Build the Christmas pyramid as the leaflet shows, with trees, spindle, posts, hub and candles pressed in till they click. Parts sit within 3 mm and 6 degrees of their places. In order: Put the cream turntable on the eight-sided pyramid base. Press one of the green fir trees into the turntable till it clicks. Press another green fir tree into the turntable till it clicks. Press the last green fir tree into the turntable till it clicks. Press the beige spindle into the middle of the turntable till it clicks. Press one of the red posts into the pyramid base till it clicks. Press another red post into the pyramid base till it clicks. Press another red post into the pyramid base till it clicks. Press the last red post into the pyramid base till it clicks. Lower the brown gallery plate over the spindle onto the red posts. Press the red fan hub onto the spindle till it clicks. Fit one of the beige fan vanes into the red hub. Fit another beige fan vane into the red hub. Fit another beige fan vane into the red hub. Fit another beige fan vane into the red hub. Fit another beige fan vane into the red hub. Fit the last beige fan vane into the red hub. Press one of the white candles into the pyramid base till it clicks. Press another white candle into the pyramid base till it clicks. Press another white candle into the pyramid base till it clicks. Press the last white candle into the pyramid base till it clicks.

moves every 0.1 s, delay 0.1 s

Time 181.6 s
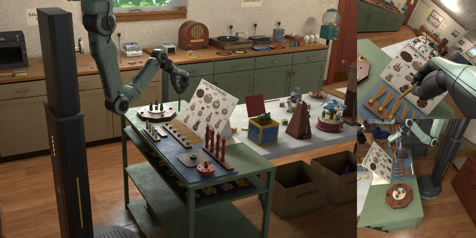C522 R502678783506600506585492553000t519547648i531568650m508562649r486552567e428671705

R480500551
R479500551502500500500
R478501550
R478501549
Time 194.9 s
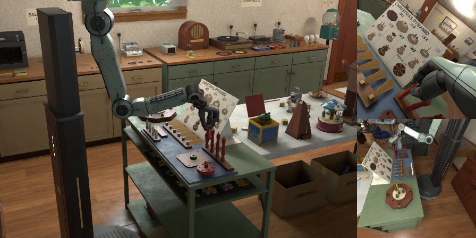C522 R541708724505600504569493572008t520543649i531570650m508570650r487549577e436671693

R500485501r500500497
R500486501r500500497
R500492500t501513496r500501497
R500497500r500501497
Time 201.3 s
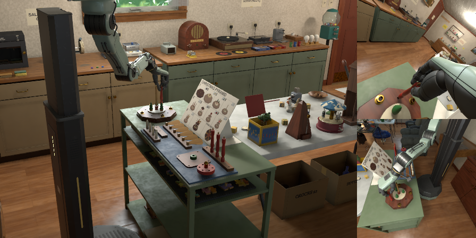C522 R472704871507600505569492572005t519544649i532569650m507569650r486551567e431646759

R499500499
R498502499501500499500t502517494i498492497
R498504500
R499505500
R500505500
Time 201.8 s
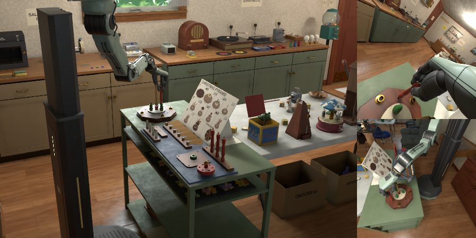C522 R471705871508600506569490572005t519544649i531569649m507569650r486551567e430647759

R500506500
R500507499
R500509499
R500500500
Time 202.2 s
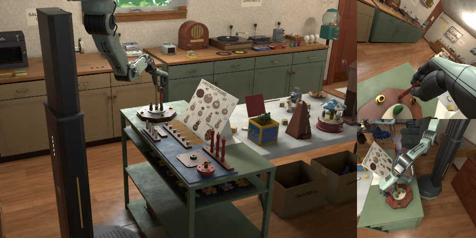C522 R471706871508599506569490572005t519544649i531569649m507569650r486551567e430646759

hold
hold
hold
hold
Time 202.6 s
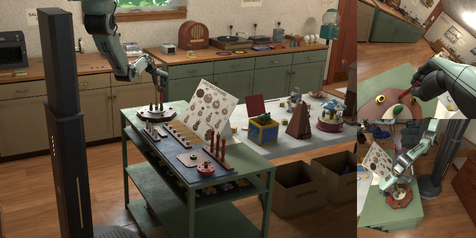C522 R471706871508599506569490572005t519544649i531569649m507569650r486551567e430646759

hold
R500498499
R500495499
R500495500
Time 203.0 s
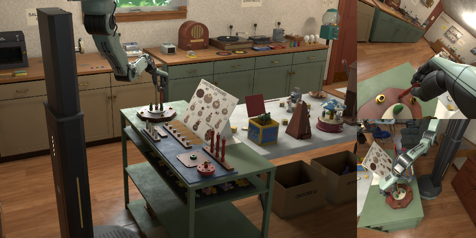C522 R471705871508600506569490572005t519544649i531569649m507569650r486551567e430647759

hold
hold
hold
hold
R501500500
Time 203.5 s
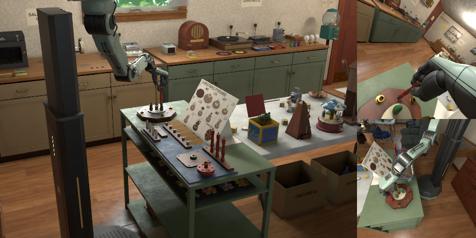C522 R471704871508600506569490572005t519544649i531569649m507569650r486551567e430647759

R501501499499500501500
R501503499
R501504500
R501505500
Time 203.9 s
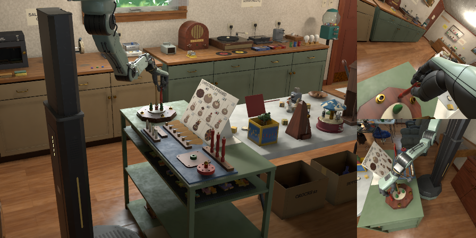C522 R471705871507600505569492572005t519544649i531569649m507569650r486551567e431646759

R500506500
R500506500
R500505500i497491497
R500503500
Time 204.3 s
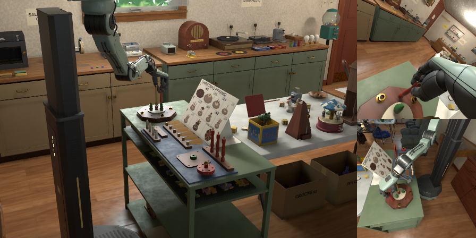C522 R471708871507600505569492572005t519544649i531569649m507569650r486551567e431646760

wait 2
Rt502518494
R500501499t504527489i497486494m500485493r500500501
R500503499t504529489i497485494
R500505499t504529488
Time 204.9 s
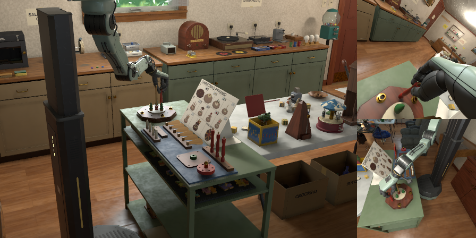C522 R471708871507600505569492572005t519545649i531569650m507569650r486551567e431646760

R499507499r500501500
R499509499i497485494
R499511498
R499513498
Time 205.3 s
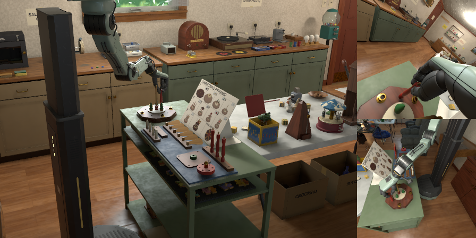C522 R471709871508600505569491572005t519545648i531569649m508569650r486552568e431646760

R499516497
R499517497
R498518497t504530487i497487495
R501502501
